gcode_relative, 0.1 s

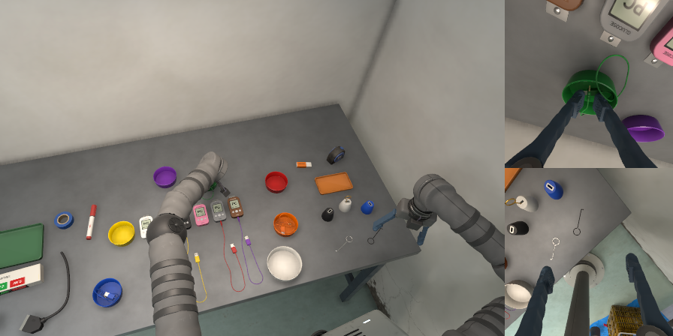R 435 -385 193, 0 0 -100, -42 -91 0, 124. L 789 216 32, 41 13 -90, -41 91 -6, 16. Camera 19 162 1227, 56 -9 -83, -10 -99 4

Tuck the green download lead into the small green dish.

T2 G91 G1 X0.0 Y0.0 Z2.0
